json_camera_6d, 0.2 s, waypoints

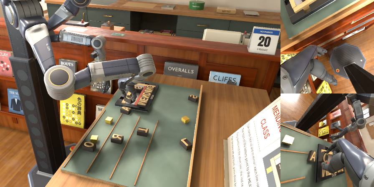R -50 14 1077, 12 73 68, -74 -39 55, 23, tips 15 20 124, 15 72 125, 7 45 63, -10 43 56, -22 41 51. L -249 -45 1351, -58 73 35, -80 -58 -12, 96, tips 15 12 123, 21 -106 124, 4 -106 125, -13 -107 122, -28 -104 102. Base. Camera 645, 3 -86 -51
{"right": {"position": [-0.050, 0.014, 1.077], "rotation": [-0.662, 0.567, -0.489, -0.739, -0.388, 0.551], "gripper": 0.023, "thumb": [0.015, 0.020, 0.124], "index": [0.015, 0.072, 0.125], "middle": [0.007, 0.045, 0.063], "ring": [-0.010, 0.043, 0.056], "little": [-0.022, 0.041, 0.051]}, "left": {"position": [-0.249, -0.045, 1.351], "rotation": [-0.116, 0.350, -0.929, -0.803, -0.584, -0.120], "gripper": 0.096, "thumb": [0.015, 0.012, 0.123], "index": [0.021, -0.106, 0.124], "middle": [0.004, -0.106, 0.125], "ring": [-0.013, -0.107, 0.122], "little": [-0.028, -0.104, 0.102]}, "base": [0.000, 0.000, 0.000]}

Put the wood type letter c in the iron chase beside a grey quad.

{"right": {"position": [-0.042, -0.004, 1.115], "rotation": [-0.417, 0.661, -0.624, -0.907, -0.258, 0.333], "gripper": 0.008, "thumb": [0.015, 0.031, 0.122], "index": [0.016, 0.061, 0.123], "middle": [0.007, 0.045, 0.063], "ring": [-0.010, 0.044, 0.055], "little": [-0.021, 0.041, 0.052]}, "left": {"position": [-0.249, -0.045, 1.351], "rotation": [-0.116, 0.349, -0.930, -0.803, -0.584, -0.119], "gripper": 0.096, "thumb": [0.015, 0.012, 0.123], "index": [0.021, -0.106, 0.124], "middle": [0.004, -0.106, 0.125], "ring": [-0.013, -0.107, 0.122], "little": [-0.028, -0.104, 0.102]}, "base": [0.000, 0.000, 0.000]}
